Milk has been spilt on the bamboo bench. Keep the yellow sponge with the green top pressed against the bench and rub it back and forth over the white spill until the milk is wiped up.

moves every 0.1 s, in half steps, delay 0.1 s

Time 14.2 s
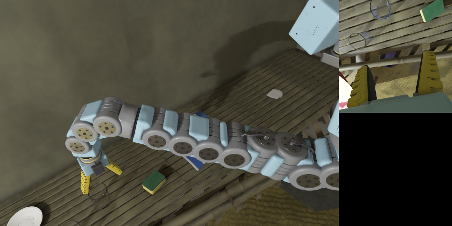C541 R429686385500600500582500557092e486623380

hold
R502506508500506500500
R509514520500514500500
R514518527500518500500
R516522533498524500500
R520530543498534500500
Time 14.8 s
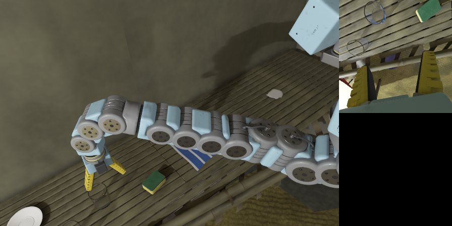C541 R431689389500600501588500548092e488624385

R529540556500540500500e529492550
R535546562500546500500e531504554
R540548570500552500500e540524564
R542550570500554502500e546546570
R544550564498552500500e548568571
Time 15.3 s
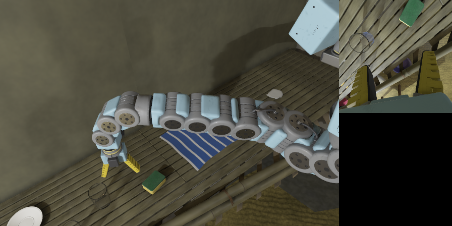C541 R441702406500600501600500505092e495626400

R543548560498550500500e543562562
R543552562498554502500
R546556564500554502500
R545562556500548500500
R536566544500540500500e532548534
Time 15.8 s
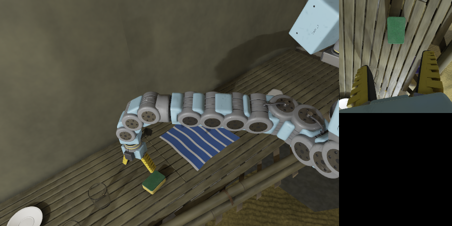C541 R454717423501600500590500456092e508639416

R528574533500532502500e527562527
R523586523500524502500
R513572513500512502500
R504552506500504502500
R500528502
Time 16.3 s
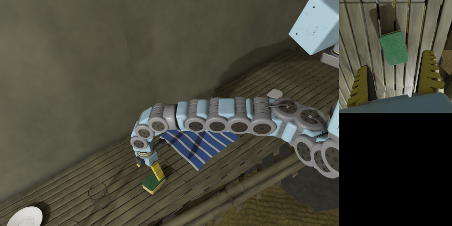C541 R460738430501600499577499436092e513651422

hold
hold
hold
R500522502
R502544504500500500491
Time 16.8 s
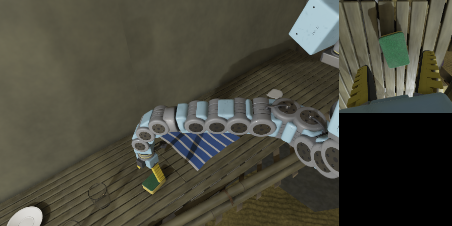C541 R460740431500600500577500436092e512653422

R502556502
R502558502
R500550500
R500538500502498500460
R500520500502498500460
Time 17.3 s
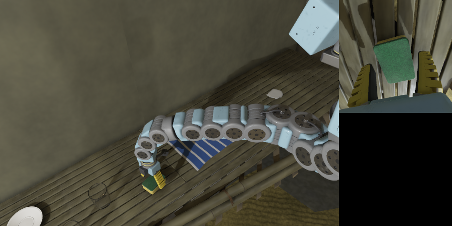C541 R460754431500600499577499436080e510662422

R502506498500500500466
R500500500
hold
hold
R500498498500500500496
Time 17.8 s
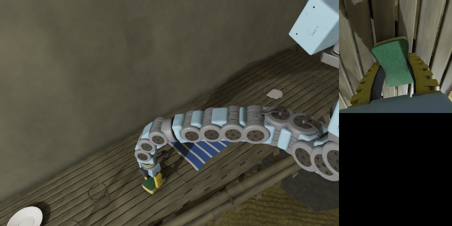C541 R460756432501600500577499436044e509664422

R500478500
R500452502500496500500
R501428510500480500500
R503418516500462500500
R505440522500446500500
